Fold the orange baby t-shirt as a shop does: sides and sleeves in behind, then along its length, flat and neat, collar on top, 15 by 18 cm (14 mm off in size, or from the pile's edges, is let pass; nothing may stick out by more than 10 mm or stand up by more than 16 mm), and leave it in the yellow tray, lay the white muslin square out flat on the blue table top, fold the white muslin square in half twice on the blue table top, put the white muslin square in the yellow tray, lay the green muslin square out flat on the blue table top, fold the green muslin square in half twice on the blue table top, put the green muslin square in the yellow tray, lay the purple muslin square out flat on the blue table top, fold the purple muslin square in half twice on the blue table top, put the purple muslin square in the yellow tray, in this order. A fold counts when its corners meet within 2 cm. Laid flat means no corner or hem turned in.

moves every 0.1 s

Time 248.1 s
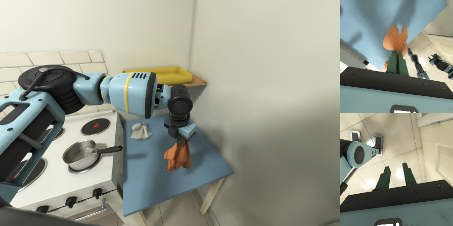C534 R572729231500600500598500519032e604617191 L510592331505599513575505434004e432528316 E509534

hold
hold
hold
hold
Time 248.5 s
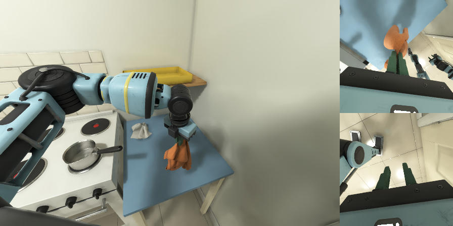C534 R572729231500600500598500519032e604617191 L510592331505599513575505434004e432527316 E509534

hold
hold
hold
hold
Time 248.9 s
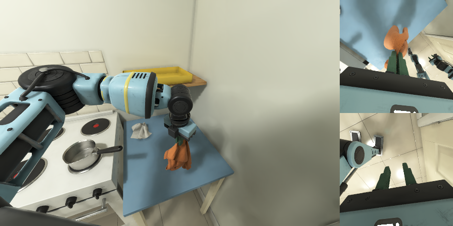C534 R572729231500600500598500519032e604617191 L510592331505599513575505434004e432527316 E509534

hold
hold
hold
hold
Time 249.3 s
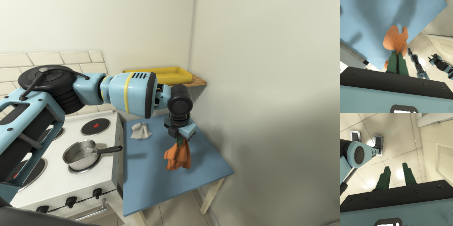C534 R572729231500600500598500519032e604617191 L510592331505599513575505434004e432527316 E509534

hold
hold
hold
hold
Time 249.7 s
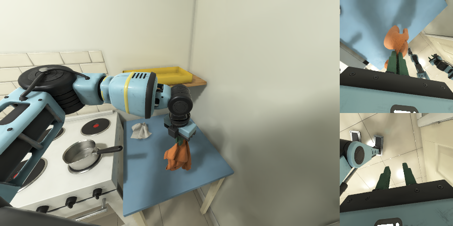C534 R572729231500600500598500519032e604617191 L510592331505599513575505434004e432527316 E509534

hold
hold
hold
hold
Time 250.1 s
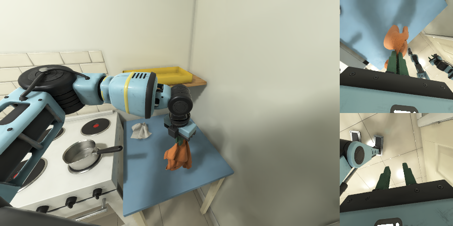C534 R572729231500600500598500519032e604617191 L510592331505599513575505434004e432527316 E509534

hold
hold
L501499494499499500500
L502498488499498499500
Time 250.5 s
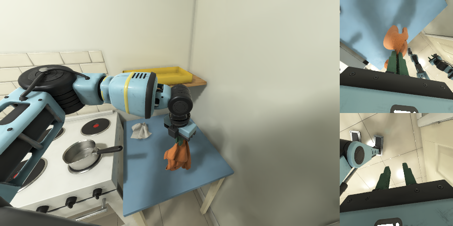C534 R572729231500600500598500519032e604617191 L510592330505599512576504435004e432527316 E509534

L503497484499497499500
L503497484499497500500e503493499
L503498484499498500500e504493499
L503499484499498499500
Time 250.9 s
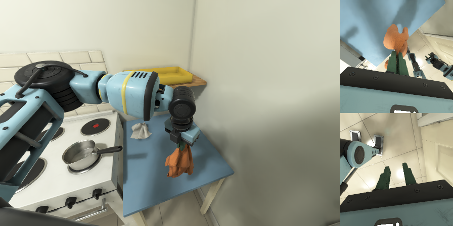C534 R572729230500600500598500519032e604617190 L511590323505599511578503438004e432525316 E509534

L504498484499498499500
L503498485498498500500
L503499487
L503500489499499499500
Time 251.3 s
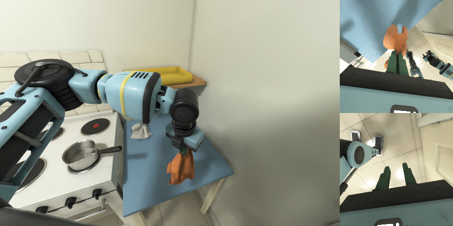C534 R572729231500600500598500519032e604617190 L513590317505599510580502440004e434524315 E509534

L502500493
L501502497
L501509499500501500500
L502517500500503501500
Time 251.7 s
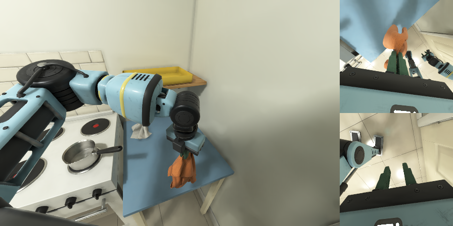C534 R572729231500600500598500519032e604617190 L513591315506599509580500441004e434525316 E509534

L502521500500504501500
L502521501501504500500
L502518505501505500500
L501514509502507501500e504505501
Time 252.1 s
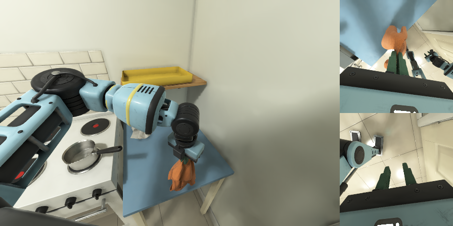C534 R572729231500600500598500519032e604617190 L514599315506599510577502436004e436530317 E509534

L500512515503509502500e503503500
L499510520503510502500e501504501
L497511524503510502500
L496510527504511503500
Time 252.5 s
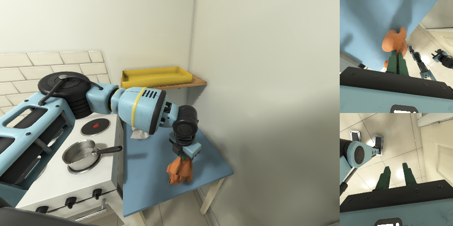C534 R572729231500600500598500519032e604617191 L514604322504599512568506427003e437532318 E509534

L496509528505512503500
L496510527505512503500
L497511524505512503500
L497512520504511503500
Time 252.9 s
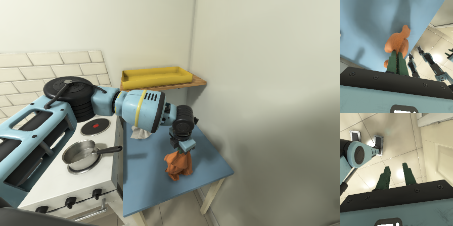C534 R572729231500600500598500519032e604617190 L512609334503598518554514417003e437535318 E509534

L498513518504511502500
L498513517504512502500
L497514516504512503500e503504500
L497514516503511503500
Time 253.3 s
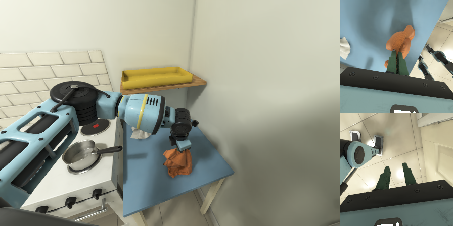C534 R572729231500600500598500519032e604617191 L511615342502597524536521409003e438538319 E509534

L498513516503512503500
L498515515503512503500
L498514515504512503500
L498514515504512503500
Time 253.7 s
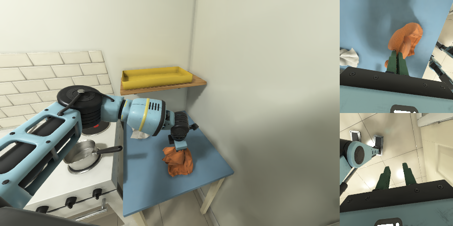C534 R572729231500600500598500519032e604617191 L510620349502596527521526406003e439542319 E509534

L498514514503512503500
L498514513503512503500
L497513513504512503500
L497514513504512504500
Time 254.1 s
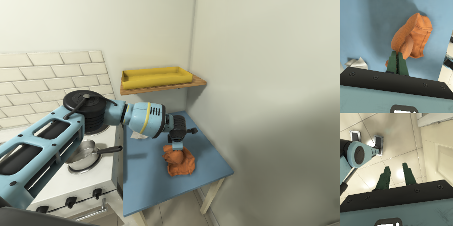C534 R572729231500600500598500519032e604617191 L509627355503595532500532405003e440545319 E509534

L497513512503512504500
L497512512503512504500
L497512511503511504500e504503500
L497512511503511504500
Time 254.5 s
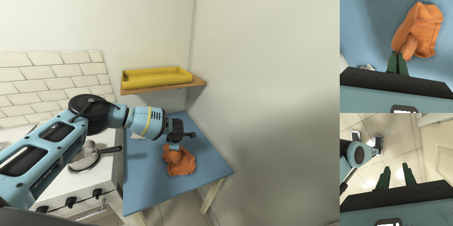C534 R572729231500600500598500519032e604617191 L508633361503594535482535408003e441548319 E509534

L498510511503511504500
L497511511503511504500
L497511511504511504500
L497510511504511504500
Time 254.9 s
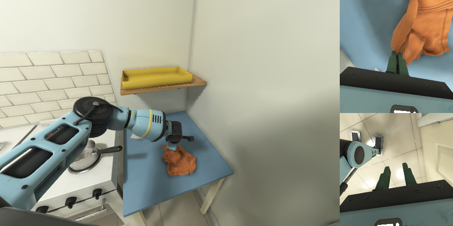C534 R572729231500600500598500519032e604617191 L507637365503592539467537413003e442551319 E509534

L498510509503511504500
L498510509503511504500
L498510508503510504500
L498509508502510504500
